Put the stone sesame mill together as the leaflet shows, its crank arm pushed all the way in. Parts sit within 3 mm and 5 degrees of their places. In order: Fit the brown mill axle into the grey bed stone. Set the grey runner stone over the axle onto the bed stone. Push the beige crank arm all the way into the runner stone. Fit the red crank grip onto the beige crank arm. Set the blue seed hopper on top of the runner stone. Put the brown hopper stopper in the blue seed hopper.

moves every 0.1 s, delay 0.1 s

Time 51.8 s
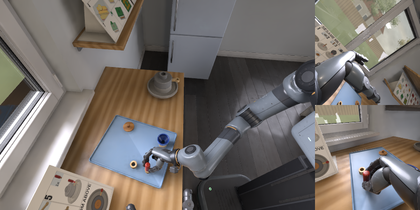C553 R494680305449578464442499582015t517532623i525564624m506563624r487540559e608651351 L505596262477495597597501523096t517513622i529394624m506393625r482393621e612635185

R500484500r500501498
R500475500
R500470503500501500500
R504468513500503500500r500501499
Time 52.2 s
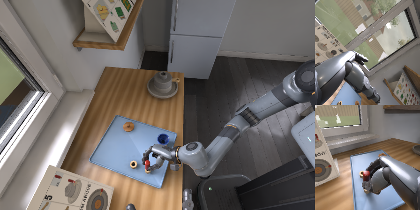C553 R494670305448578464443499582014t517532623i525564624m506563624r487541558e607651351 L505596262477495597597501523096t517513622i529394624m506393625r482393621e612635185

R508470526500506499500e505499510
R512479540500509499500
R514489548500510500500
R515495552501512500500
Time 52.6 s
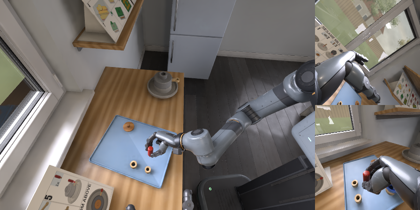C553 R499661320445578470452500588014t517532623i525564624m506563624r487542557e612651356 L505596262477495597597501523096t517513622i529394624m506393625r482393621e612635185

R515496551501513499500e519500514
R515497551501514499500e518499513
R515498551501515499500e517499511
R515499551501516499500e516499508
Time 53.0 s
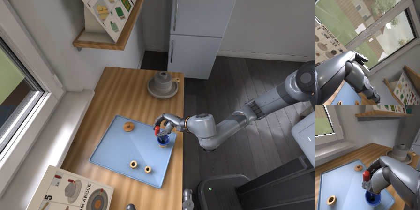C553 R507660342441579482471500596014t517532623i525564624m506563624r487542557e621651361 L505596262477495597597501523096t517513622i529394624m506393625r482393621e612635185

R515498551501517499500e514499507
R515498550501517499500e512499506
R515498551501517499500e511499505
R515498550501516499500e509499504
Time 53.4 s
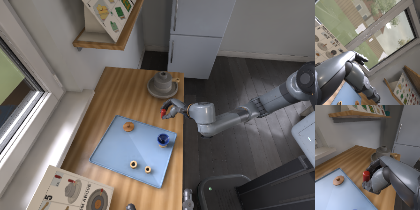C553 R514659365440580498495499600014t517532623i525564624m506563624r487542557e626650364 L505596262477495597597501523096t517513622i529394624m506393625r482393621e612635185

R515498550501516499500e507498504
R515498550501517499500e505498504
R515498550501517499500e503498504
R514499550501516499500e501499505
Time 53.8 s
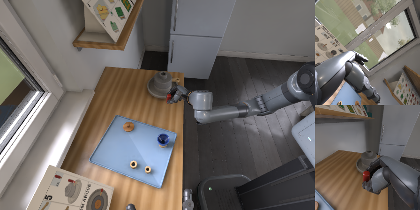C553 R521658387442580513519498598014t517532623i525564624m506563624r487542557e629649365 L505596262477495597597501523096t517513622i529394624m506393625r482393621e612635185

R514498550501515499500e500498506
R514498550501515499500e499497507
R514498550500515499500e498497507
R514498551500514500500e497497508
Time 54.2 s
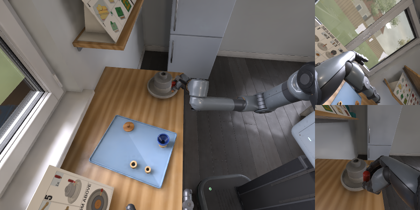C553 R528657409447581525540498592014t517532623i525564624m506563624r487542557e629648368 L505596262477495597597501523096t517513622i529394624m506393625r482393621e612635185

R515498551501512500500t501516495i499491498m500492496r500501500e497496510
R514499548501511499500e498495510
R513499544501509499500e497495510
R509504530501506500500e499497506
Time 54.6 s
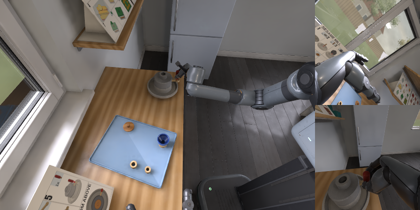C553 R535656430452581534554497584014t516532623i525563624m506563623r486543557e628646372 L505596262477495597597501523096t517513622i529394624m506393625r482393621e612635185

R505508517e501499503
R502506507500502500500
hold
hold
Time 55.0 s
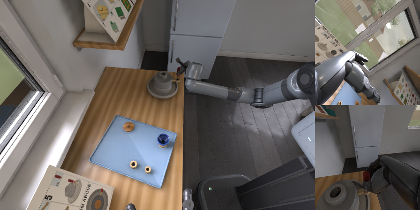C553 R537659434453581535557497582014t516532623i525563624m506563623r486543557e628646373 L505596262477495597597501523096t517513622i529394624m506393625r482393621e612635185

hold
hold
R500502498501500500500
R499504497
R499504496
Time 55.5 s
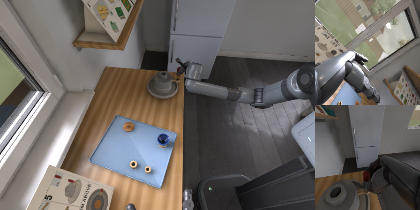C553 R536659434454581536557496582014t516532623i525563624m506563623r486543557e628646373 L505596262477495597597501523096t517513622i529394624m506393625r482393621e612635185

R499504497500500501500
R500505499
R500506500
R500506500
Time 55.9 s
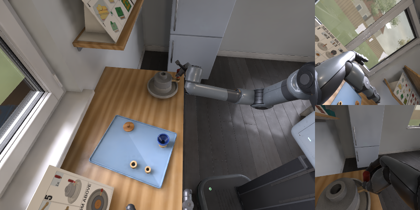C553 R536661433453580536557497582014t516532623i525563624m506563623r486543557e628647372 L505596262477495597597501523096t517513622i529394624m506393625r482393621e612635185

R500505500
R500505500
R500505500t503516495m500491496
R500506500
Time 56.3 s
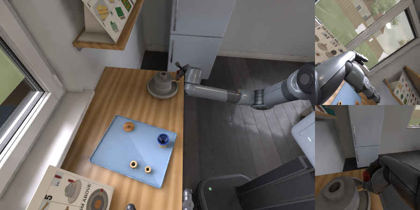C553 R536664433453580536558497582014t516532623i525563624m506563623r486543557e629647371 L505596262477495597597501523096t517513622i529394624m506393625r482393621e612635185

R500506500
R500506500
R500505500
hold
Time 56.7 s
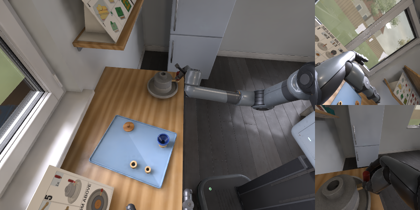C553 R536666433453580537558497582014t517532623i525563624m506563623r486543557e629647371 L505596262477495597597501523096t517513622i529394624m506393625r482393621e612635185

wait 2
Rt501509497i500495498m500495498
Rt500501500i500499500m500499500
Rt500499500i500501500m500501500
R499501500t500499500i500501500m500502500
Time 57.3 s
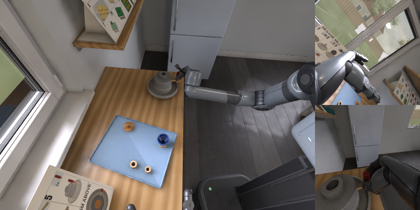C553 R536666433453580537558497582017t517531623i525565625m506563624r486543557e629647371 L505596262477495597597501523096t517513622i529394624m506393625r482393621e612635185

Rt500498500i500502500m500502500
Rt500498500i500503500m500503500
Rt500497500m500503500
Rt500498500m500502500
